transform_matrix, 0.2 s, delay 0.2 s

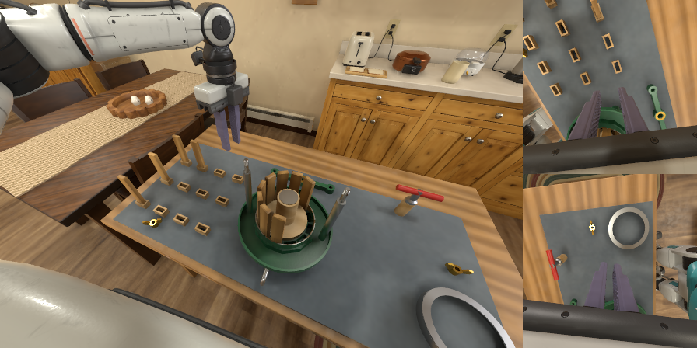R 380 -330 313, 0 0 -100, -93 36 0, 12. L 529 231 213, 0 -1 -100, 95 -32 0, 32. Base. Head 17 46. Camera 147 24 520, 67 21 -72, 29 -96 0
right matrix: -0.356 -0.935 -0.003 0.380 -0.935 0.356 0.001 -0.330 0.000 0.003 -1.000 0.313; gripper: 0.012
left matrix: 0.317 0.949 -0.004 0.529 0.949 -0.317 -0.005 0.231 -0.006 -0.002 -1.000 0.213; gripper: 0.032
base: 0.000 0.000 0.000
head: 0.299 0.800

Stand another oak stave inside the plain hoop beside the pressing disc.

left matrix: 0.204 0.979 -0.003 0.555 0.979 -0.204 0.000 0.324 -0.001 -0.003 -1.000 0.198
